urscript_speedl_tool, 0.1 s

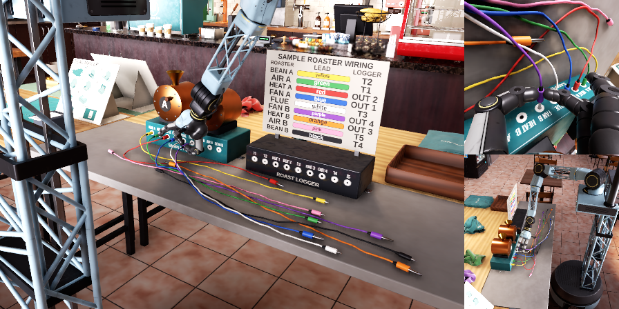R -169 534 1456, -34 82 47, -71 -55 44, 6, tips 0 -17 159, 30 94 177, 0 12 161, -30 94 177. Base. Camera 586, 1 36 93, 100 -3 0

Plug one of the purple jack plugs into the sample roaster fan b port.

speedl(in_tool([0.000, 0.000, 0.000, 0.00, 0.00, 0.00]), a=5)
rq_move(255)
set_thumb([0.000, 0.000, 0.000])
set_index([0.000, 0.000, 0.000])
set_middle([0.000, 0.000, 0.000])
set_ring([0.000, 0.000, 0.000])
set_base([0.000, 0.000, 0.00])
